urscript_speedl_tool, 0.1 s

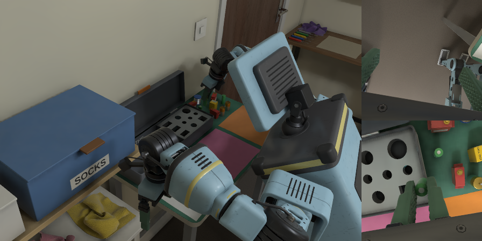R 154 827 1327, -24 96 18, 60 0 80, 16. L -20 734 624, 0 100 0, 44 0 90, 110. Base. Camera 966, 3 59 81, 100 -6 0

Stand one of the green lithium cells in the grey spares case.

speedl(in_tool([0.039, -0.205, 0.016, 0.00, 0.00, 0.00]), a=5) # right
rq_move(230) # right
speedl(in_tool([0.000, 0.000, 0.000, 0.00, 0.00, 0.00]), a=5) # left
rq_move(0) # left
set_base([0.000, 0.000, 0.00])
